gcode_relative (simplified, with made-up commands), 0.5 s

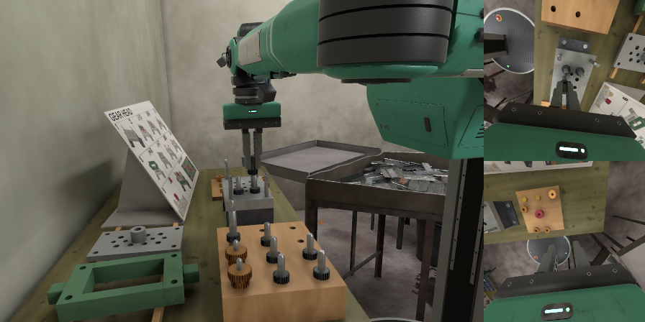R 420 -289 1048, 1 1 -100, 0 -100 -1, 36. L 491 14 975, 0 -1 -100, 100 -6 0, 8. Camera 617 655 1141, -15 -96 -24, -99 17 -4

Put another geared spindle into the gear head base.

T2 G91 G1 X-0.9 Y-1.6 Z-1.5 A0.0 B0.0 C0.0 S0.2
